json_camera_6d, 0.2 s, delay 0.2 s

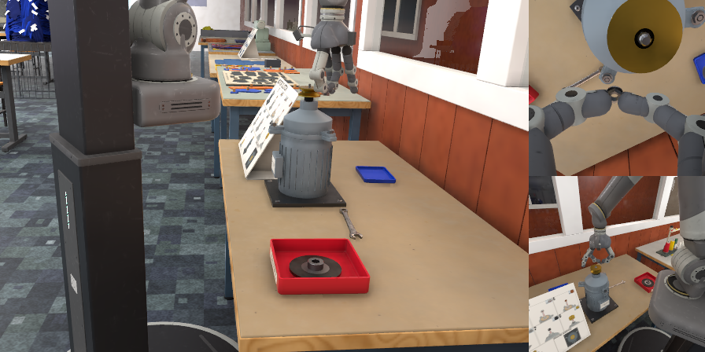R 161 -217 1305, -3 95 31, 53 -24 81, 5, tips 0 -17 158, 30 95 176, 0 11 160, -30 108 171. Base. Camera 488, 4 -95 -31
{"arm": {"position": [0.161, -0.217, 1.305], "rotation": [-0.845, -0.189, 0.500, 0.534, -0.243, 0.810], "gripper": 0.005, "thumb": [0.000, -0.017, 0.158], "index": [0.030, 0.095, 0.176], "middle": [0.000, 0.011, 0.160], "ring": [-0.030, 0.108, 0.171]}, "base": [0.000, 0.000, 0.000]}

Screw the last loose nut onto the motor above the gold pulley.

{"arm": {"position": [0.127, -0.266, 1.336], "rotation": [-0.951, -0.132, 0.281, 0.307, -0.279, 0.910], "gripper": 0.000, "thumb": [0.000, -0.013, 0.155], "index": [0.030, 0.095, 0.177], "middle": [0.000, 0.003, 0.156], "ring": [-0.030, 0.107, 0.170]}, "base": [0.000, 0.000, 0.000]}
